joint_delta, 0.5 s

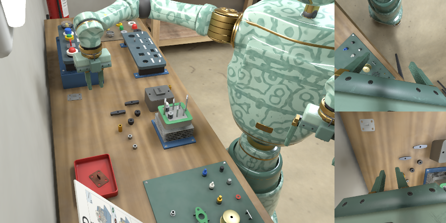R joints 110 90 -99 96 -128 115 92, 383 -555 149, 0 0 -100, -83 56 0, 28. L joints 131 39 -110 132 136 -89 112, 339 137 198, 0 -1 -100, 0 100 -1, 110. Torso joints 319. Base. Camera 987 38 740, -68 -35 -65, -50 86 6

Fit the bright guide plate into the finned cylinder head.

R460505532284490494937500 B500500500
